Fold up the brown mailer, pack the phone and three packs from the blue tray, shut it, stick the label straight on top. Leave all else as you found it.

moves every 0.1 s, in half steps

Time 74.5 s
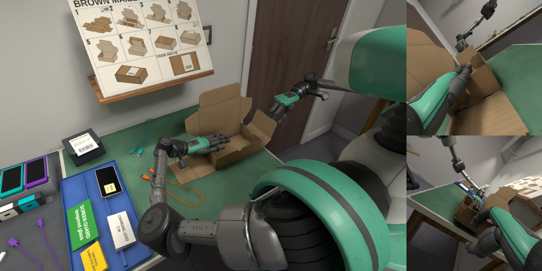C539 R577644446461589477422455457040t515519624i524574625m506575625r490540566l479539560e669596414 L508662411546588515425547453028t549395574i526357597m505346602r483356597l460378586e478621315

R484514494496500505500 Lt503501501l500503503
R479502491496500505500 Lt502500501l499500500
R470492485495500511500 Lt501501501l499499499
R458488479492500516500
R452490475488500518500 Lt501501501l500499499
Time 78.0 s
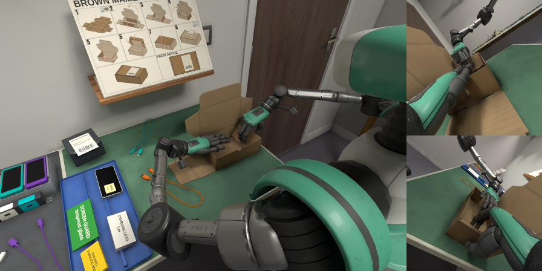C539 R547653430484598491414481452037t515521624i524574625m506574625r490541560l479540556e651603420 L508662411546588515425547454028t550395574i526357597m505346602r483356597l460377585e478621315

R501488502507500485500i500496499m500496499 Lt504502501
R502490503504500492500t501506499m500495499
R504492505503500493500t501506499i499496500m500495499 Lt503501500l499500500
R504494505501500494500
R504498505500500497500t500504500i500496500m500495499 Lt503501500
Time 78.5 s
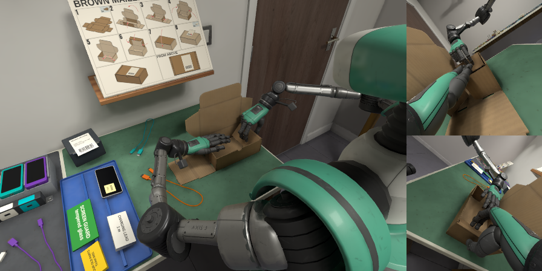C539 R548651430492600494413491451030t516526623i523571625m507571624r490541562l479540556e649600421 L508662411546588515425547454028t550394574i526357597m505346602r483356597l460377586e478620315

R505500506498500501500t500502500 Ll499500499
R506502508498500504500t500502500 Lt502501501
R506502508498500504500t500502500m499496499
R506504508498500504500t500503500m500497500
R506502508498500504500m500497500
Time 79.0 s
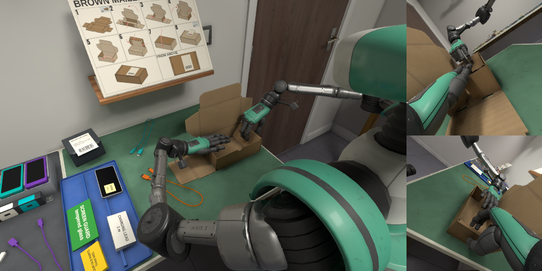C539 R549651431490599493414488451027t516529623i524571625m506570625r490541562l479540556e651600421 L508662411546588515425547454027t550394574i526357597m505346602r483356597l460378587e478620315

hold
Ll499499497
Ll499499497
R500502503 L500502503500500500500l499499496
Ll499498496
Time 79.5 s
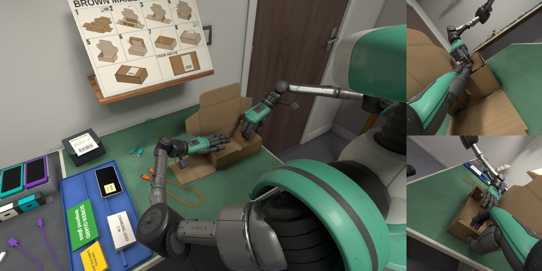C539 R550651431489599493414487451025t516530623i524570625m507570625r490541562l479540556e652600420 L508662411544588515424546454028t551395574i526357597m505346602r483356597l460378586e477620315

R500500503t500502500i499496500m500495499 L500502503l499498495
Rt500504499 Ll500498497
Rt500506498i500496499 Ll500497496
Rt500508498i500495499m499495499 Lt500500501l500500501
Rt501509498m499494499 L502506499t499500500l500501502
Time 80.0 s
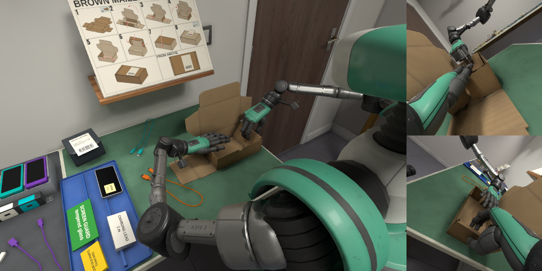C539 R550651431489599493414487451023t515530623i524568625m506568625r490541562l479540556e652600420 L508662411545588515425547454028t552395575i526357597m505346602r483356597l460375581e478620315

R500502500t501510497i499495499r500500499 L504516495498500497500t500501500l500502504
R502504499t501511497i499495499m500494498l500500499 L506528488495500496500t502501500
Rt501513497i499494499m500494498 L506532488493500497500l500501501
Rt501513497m500493498 Lt505501500l500501501
Rt501513496i500493498m500493497r500501499 Ll500501501
